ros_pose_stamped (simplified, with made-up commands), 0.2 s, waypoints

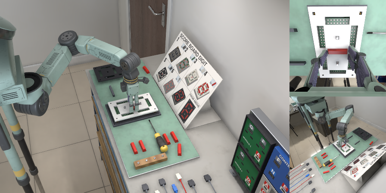R 660 -19 60, 0 0 -100, -2 -100 0, 61. Base. Camera 333 -1082 1115, 26 69 -67, 94 -34 0
pose: {position: {x: 0.6601, y: -0.0194, z: 0.0602}, orientation: {x: -1.000, y: 0.008, z: -0.002, w: 0.001}}
gripper: {position: 0.0612}
base: {forward: 0.0000, left: 0.0000, turn_left: 0.000}

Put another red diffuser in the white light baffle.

pose: {position: {x: 0.6606, y: -0.0194, z: 0.0751}, orientation: {x: -1.000, y: 0.010, z: -0.002, w: 0.001}}
